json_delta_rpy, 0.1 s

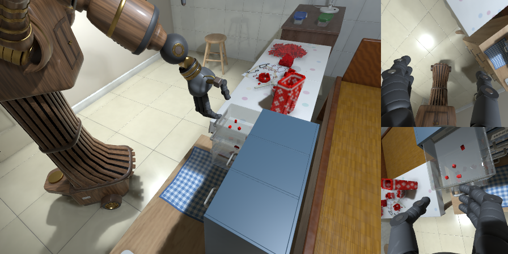R 684 -505 284, 54 -12 -84, -74 -55 -40, 59, tips 0 -39 145, 23 37 146, 0 37 146, -23 37 146. L 666 -25 508, 0 0 -100, 0 -100 0, 126, tips 0 76 145, 23 -74 147, 0 -74 147, -23 -74 147. Camera 496 -996 689, 12 71 -69, 97 -23 -7

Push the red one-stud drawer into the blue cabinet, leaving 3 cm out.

{"right": {"position": {"x": 11.0, "y": -11.9, "z": 0.9}}}
